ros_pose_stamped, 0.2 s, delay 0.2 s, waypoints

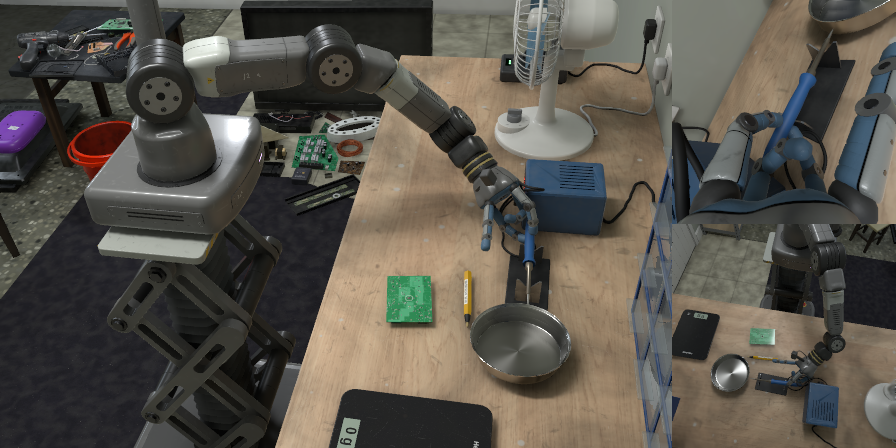R 616 65 59, 64 -55 -53, -49 24 -84, 11, tips 0 -11 122, 100 0 104, 0 13 125, 17 0 79. Camera 557 -977 902, -21 75 -62, 98 21 -7
pose: {position: {x: 0.6165, y: 0.0645, z: 0.0591}, orientation: {x: -0.418, y: 0.769, z: -0.453, w: 0.171}}
gripper: {position: 0.0106}
thumb: {thumb_x: 0.0000, thumb_y: -0.0106, thumb_z: 0.1219}
index: {index_x: 0.1003, index_y: 0.0000, index_z: 0.1045}
middle: {middle_x: 0.0000, middle_y: 0.0133, middle_z: 0.1253}
ring: {ring_x: 0.0172, ring_y: 0.0000, ring_z: 0.0791}

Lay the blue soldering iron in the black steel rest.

pose: {position: {x: 0.6228, y: 0.0639, z: 0.0451}, orientation: {x: -0.463, y: 0.742, z: -0.463, w: 0.144}}
gripper: {position: 0.0000}
thumb: {thumb_x: 0.0000, thumb_y: -0.0033, thumb_z: 0.1178}
index: {index_x: 0.1008, index_y: 0.0000, index_z: 0.1040}
middle: {middle_x: 0.0000, middle_y: -0.0002, middle_z: 0.1184}
ring: {ring_x: 0.0173, ring_y: 0.0000, ring_z: 0.0798}
